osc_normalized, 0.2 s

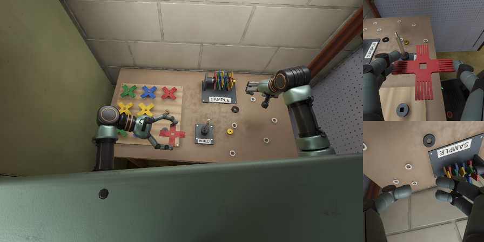R 506 -371 186, 39 -4 -92, 35 93 11, 34, tips 0 -26 130, 12 25 131, -12 25 131. L 340 19 197, -12 -88 -47, -98 18 -9, 91, tips 0 57 146, 12 -45 147, -12 -57 146. Base. Head -4 66. Camera 112 -5 809, 41 -3 -91, -7 -100 0

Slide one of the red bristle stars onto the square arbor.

[-0.007, 0.017, 0.010, -0.004, -0.002, 0.000, 0.46, 0.000, 0.000, 0.000, 0.000, 0.000, 0.000, 0.000, 0.000, 0.000, -0.007, 0.017, 0.002, -0.004, -0.002, 0.000, -0.21, 0.000, 0.000, 0.000, 0.000, 0.000, 0.000, 0.000, 0.000, 0.000, 0.040, -0.080, 0.000, 0.000, 0.000]
